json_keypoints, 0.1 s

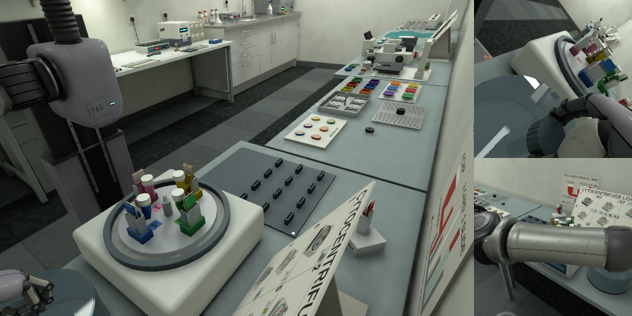R 456 -378 102, 0 0 -100, 0 100 0, 40, tips 13 11 104, 20 63 106, 5 64 105, -8 34 55. Base. Camera 853 -356 489, -52 67 -52, 81 59 -5
{"arm": {"points": [455.7, -378.1, 222.4, 455.6, -408.3, 102.5, 455.7, -348.5, 102.3], "thumb": [12.7, 11.1, 104.3], "index": [19.9, 63.4, 105.7], "middle": [4.8, 63.6, 105.2], "ring": [-8.3, 33.9, 55.3]}, "base": [0.0, 0.0, 0.000]}

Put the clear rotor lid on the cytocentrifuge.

{"arm": {"points": [456.1, -378.2, 231.4, 455.9, -399.7, 111.4, 456.0, -357.3, 111.3], "thumb": [14.7, 38.1, 98.3], "index": [18.9, 49.4, 102.7], "middle": [4.8, 50.6, 101.2], "ring": [-8.3, 33.8, 52.4]}, "base": [0.0, 0.1, 0.000]}
